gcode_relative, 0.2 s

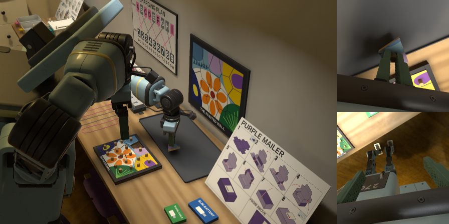R 256 -202 1294, 0 0 -100, 0 -100 0, 110. L 493 225 868, 0 0 -100, -44 -90 0, 11. Base. Camera 188 -1056 1873, 19 82 -54, 97 -22 0

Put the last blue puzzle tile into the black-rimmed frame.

T2 G91 G1 X-24.6 Y12.1 Z1.1 A0.0 B-0.2 C16.9 S7.0
